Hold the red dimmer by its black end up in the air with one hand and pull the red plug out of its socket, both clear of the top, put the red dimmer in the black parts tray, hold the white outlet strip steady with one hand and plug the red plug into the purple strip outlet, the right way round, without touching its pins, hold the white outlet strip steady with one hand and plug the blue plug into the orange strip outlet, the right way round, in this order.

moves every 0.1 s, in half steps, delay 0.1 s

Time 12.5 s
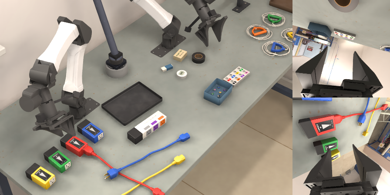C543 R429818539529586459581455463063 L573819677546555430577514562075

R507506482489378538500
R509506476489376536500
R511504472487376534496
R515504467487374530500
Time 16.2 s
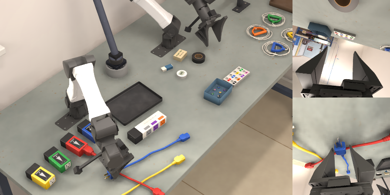C543 R467844517524595521445496583046 L573819677546555430577514562075

hold
R500520504
hold
R500520506504500504460
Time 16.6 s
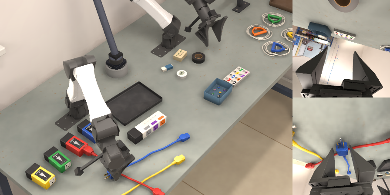C543 R468845516525595519444497583046 L573819677546555430577514562075

R500518506504500504460
R500518506504500504463
hold
R500512506
R498490510502502502500
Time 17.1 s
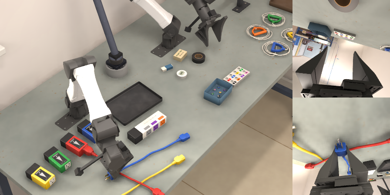C543 R468845516524595520444497583027 L573819677546555430577514562075

R498462512
R504436510498508500500
R512412510496514498500
R521404521492526496500
R530410543490536494500
